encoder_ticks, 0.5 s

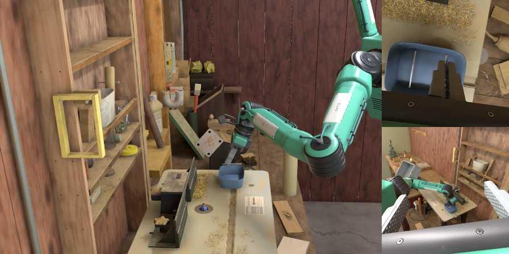R joints 76 13 -14 97 -59 85 -27, 465 -50 1011, -36 93 -9, 90 37 22, 110. L joints -49 50 46 127 43 -84 -120, 317 622 432, 24 34 -91, 81 -58 0, 3. Torso joints 836. Camera -904 1416 1069, 84 -44 -32, -48 -88 -5
2914,2195,1894,3152,1380,3014,1737,110,1490,2621,2572,3493,2536,1088,678,3,836

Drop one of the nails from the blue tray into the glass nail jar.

2914,2195,1894,3152,1380,3014,1737,110,1490,2628,2591,3499,2547,1074,675,0,836
